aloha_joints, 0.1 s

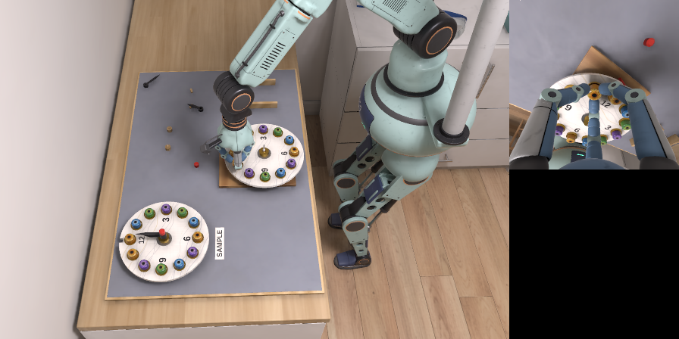R joints -25 39 95 -3 42 111, 481 229 79, 0 1 -100, 10 -99 -1, 17, tips 0 -16 146, 14 8 146, -15 8 146. Torso joints 309. Base. Camera 469 1031 1126, -3 -59 -81, -100 4 0
[-0.434, 0.674, 1.654, -0.049, 0.726, 1.937, 0.12, 0.000, -0.016, 0.146, 0.014, 0.008, 0.146, -0.015, 0.008, 0.146, 0.309, 0.000, 0.000, 0.000]

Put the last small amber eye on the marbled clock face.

[-0.434, 0.680, 1.664, -0.050, 0.710, 1.938, 0.02, 0.000, -0.009, 0.143, 0.005, 0.003, 0.141, -0.005, 0.003, 0.141, 0.309, 0.000, 0.000, 0.000]
